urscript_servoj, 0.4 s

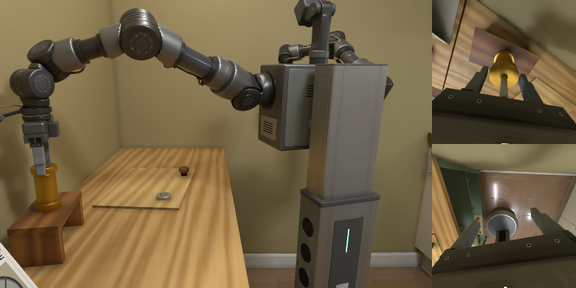R joints 121 13 -123 76 -73 35 150, 607 -181 1081, 0 0 -100, 0 -100 0, 110. L joints 35 125 -91 62 -56 47 135, -37 847 1038, 0 0 -100, 100 4 0, 67. Torso joints 728. Base. Camera -897 639 1283, 93 -28 -23, -28 -96 0
servoj([2.1131, 0.2196, -2.1528, 1.3271, -1.2664, 0.6186, 2.6174]) # right
rq_move(0) # right
servoj([0.6126, 2.1750, -1.5861, 1.0881, -0.9705, 0.8173, 2.3589]) # left
rq_move(101) # left
set_torso([0.728])
set_base([0.000, 0.000, 0.0000])

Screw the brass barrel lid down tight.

servoj([2.1103, 0.2196, -2.1522, 1.3287, -1.2647, 0.6154, 2.6198]) # right
servoj([0.6194, 2.1744, -1.5859, 1.0912, -0.9714, 0.8075, 2.4689]) # left
rq_move(193) # left
set_torso([0.729])
set_base([0.000, 0.000, -0.0002])
